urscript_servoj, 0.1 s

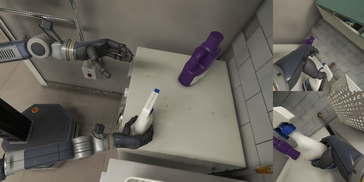R joints 42 47 -77 56 61 2 67, 726 -196 90, 60 76 -27, 79 -62 1, 53, tips 16 10 125, 21 77 125, 4 78 125, -13 79 122, -28 78 109. L joints -80 62 75 89 -32 -18 52, 629 -87 319, 72 -68 -16, -69 -71 -11, 80, tips 15 1 124, 21 -94 126, 4 -94 125, -13 -94 122, -28 -96 107. Torso joints 630. Camera 635 -407 697, 10 51 -85, 100 -5 9
servoj([0.7400, 0.8238, -1.3494, 0.9793, 1.0658, 0.0391, 1.1660]) # right
rq_move(115) # right
set_thumb([0.016, 0.010, 0.125]) # right
set_index([0.021, 0.077, 0.125]) # right
set_middle([0.004, 0.078, 0.125]) # right
set_ring([-0.013, 0.079, 0.122]) # right
set_little([-0.028, 0.078, 0.109]) # right
servoj([-1.3916, 1.0812, 1.3176, 1.5474, -0.5618, -0.3111, 0.8989]) # left
rq_move(43) # left
set_thumb([0.015, 0.001, 0.124]) # left
set_index([0.021, -0.094, 0.126]) # left
set_middle([0.004, -0.094, 0.125]) # left
set_ring([-0.013, -0.094, 0.122]) # left
set_little([-0.028, -0.096, 0.107]) # left
set_torso([0.630])

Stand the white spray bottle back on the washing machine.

servoj([0.7428, 0.8286, -1.3565, 0.9779, 1.0690, 0.0356, 1.1705]) # right
rq_move(104) # right
set_thumb([0.016, 0.008, 0.125]) # right
set_index([0.021, 0.081, 0.125]) # right
set_middle([0.004, 0.082, 0.125]) # right
set_ring([-0.013, 0.083, 0.121]) # right
set_little([-0.028, 0.082, 0.109]) # right
servoj([-1.3904, 1.0820, 1.3176, 1.5453, -0.5623, -0.3104, 0.8988]) # left
rq_move(42) # left
set_ring([-0.012, -0.095, 0.122]) # left
